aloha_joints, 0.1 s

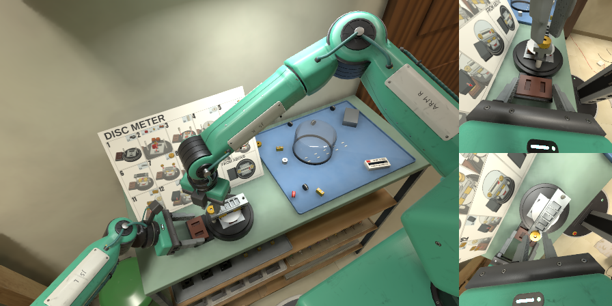R joints 114 -6 -114 92 -64 64 138, 475 151 111, 0 0 -100, -78 -62 0, 28. L joints 81 67 -105 111 -41 45 -86, 480 210 28, -7 -82 -57, -100 9 0, 72. Torso joints 600. Base. Camera 109 242 763, 59 -26 -76, -48 -87 -7
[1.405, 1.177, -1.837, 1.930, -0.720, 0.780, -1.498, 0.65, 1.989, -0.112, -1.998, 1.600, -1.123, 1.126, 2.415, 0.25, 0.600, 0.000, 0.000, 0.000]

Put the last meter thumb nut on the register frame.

[1.405, 1.178, -1.838, 1.933, -0.722, 0.772, -1.492, 0.56, 2.022, -0.043, -1.988, 1.649, -1.106, 1.137, 2.424, 0.32, 0.600, 0.000, 0.000, 0.000]
